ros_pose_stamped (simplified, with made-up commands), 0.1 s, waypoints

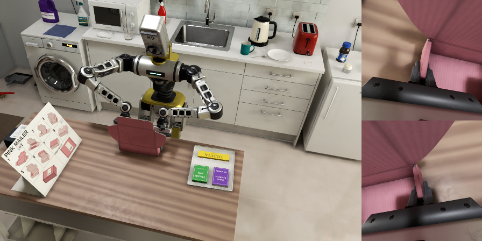R 463 -95 30, 53 3 -85, 6 -100 0, 9. L 441 129 30, 54 3 -84, 6 -100 0, 10. Base. Camera 1682 557 1373, -73 -18 -65, -26 96 3
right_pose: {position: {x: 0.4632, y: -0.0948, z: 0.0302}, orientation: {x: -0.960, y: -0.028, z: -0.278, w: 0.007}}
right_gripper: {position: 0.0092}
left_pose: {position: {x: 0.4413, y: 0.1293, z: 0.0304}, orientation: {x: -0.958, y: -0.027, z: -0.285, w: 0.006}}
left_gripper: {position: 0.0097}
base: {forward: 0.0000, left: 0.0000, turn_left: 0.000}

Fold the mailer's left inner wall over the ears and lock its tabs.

right_pose: {position: {x: 0.4631, y: -0.0945, z: 0.0245}, orientation: {x: -0.959, y: -0.027, z: -0.283, w: 0.009}}
right_gripper: {position: 0.0069}
left_pose: {position: {x: 0.4418, y: 0.1316, z: 0.0110}, orientation: {x: -0.959, y: -0.034, z: -0.281, w: 0.011}}
left_gripper: {position: 0.0088}
